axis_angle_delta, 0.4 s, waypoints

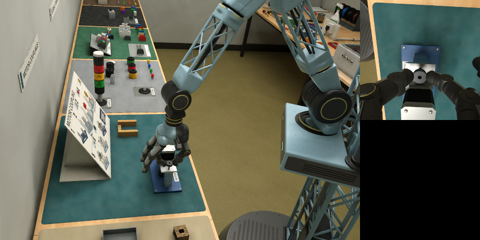R 556 248 134, -1 0 -100, 90 44 -1, 19, tips 0 -23 175, 30 94 176, 0 20 177, -30 94 176. Camera 350 1156 930, 17 -82 -55, -96 -27 10

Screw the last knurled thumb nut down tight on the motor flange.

position: 0.0 0.0 -0.8; rotation: -0.14 -0.10 -0.99 1.0; gripper: 0.5; thumb: 0.0 0.8 -0.3; index: 0.0 0.0 0.0; middle: 0.0 -1.2 -0.5; ring: 0.0 0.0 0.0
